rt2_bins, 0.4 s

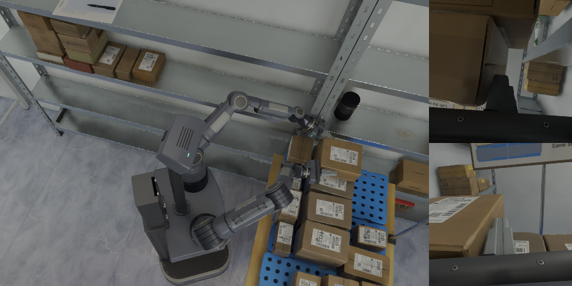R 718 -57 1086, 94 -35 5, -35 -94 1, 0. L 784 123 1092, 72 -61 -33, 64 77 -6, 0. Base. Camera -42 -552 2583, 14 46 -87, 97 -25 2

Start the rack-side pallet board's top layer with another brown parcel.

0 127 123 129 128 129 129 254 131 138 128 130 126 137 254 128 128 128
